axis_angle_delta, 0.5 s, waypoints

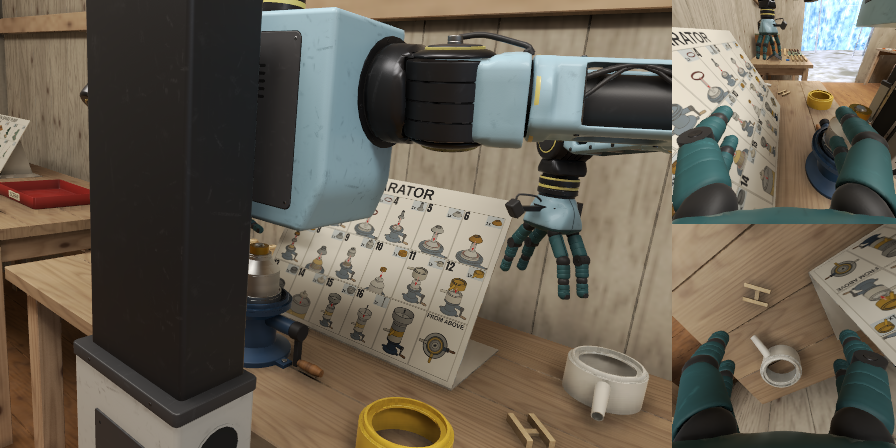R 415 -269 234, 0 0 -100, 50 87 0, 112, tips 18 -66 131, 19 66 131, -19 66 131, -19 -66 131. L 346 259 233, 0 -98 -18, -100 0 0, 108, tips 19 62 131, 19 -62 131, -19 -62 131, -19 62 131. Base. Camera -426 -480 473, 77 59 -22, 62 -78 9

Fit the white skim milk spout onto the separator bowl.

right position: 13.9 -9.3 -10.7; rotation: 0.92 0.38 -0.03 0.3; thumb: 0.0 0.0 0.0; middle: 0.0 0.0 0.0
left position: 0.1 0.0 0.0; thumb: 0.0 0.0 0.0; index: 0.0 0.0 0.0; middle: 0.0 -0.1 0.0; ring: 0.0 0.0 0.0
base: 0.0 0.0 0.0
